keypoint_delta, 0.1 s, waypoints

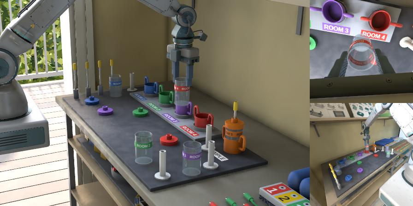R 96 463 1582, 0 100 0, 66 0 -75, 52. Base. Camera 656, 0 33 95, 100 0 0

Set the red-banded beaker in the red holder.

R550484491495500490504500511 B500500500
